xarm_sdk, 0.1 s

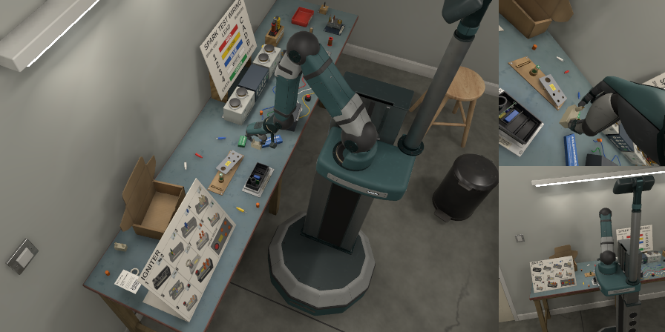R -14 -393 174, -15 0 -99, 0 -100 0, 19, tips 15 24 124, 16 71 125, 6 46 63. Base. Camera 1026 48 1614, -52 -24 -82, -41 91 0
arm.set_servo_cartesian([-13.9, -393.2, 174.1, 179.9, 8.9, -0.1])
arm.set_gripper_position(171)
arm.move_thumb(15.2, 23.7, 124.3)
arm.move_index(15.6, 70.5, 125.3)
arm.move_middle(6.1, 45.5, 62.9)
base.move(0.0, 0.0, 0.0)

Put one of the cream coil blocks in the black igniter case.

arm.set_servo_cartesian([-12.4, -390.1, 168.1, 179.8, 8.7, 0.0])
arm.set_gripper_position(39)
arm.move_thumb(15.9, 31.9, 122.6)
arm.move_index(16.2, 63.1, 124.4)
arm.move_middle(6.2, 45.6, 62.8)
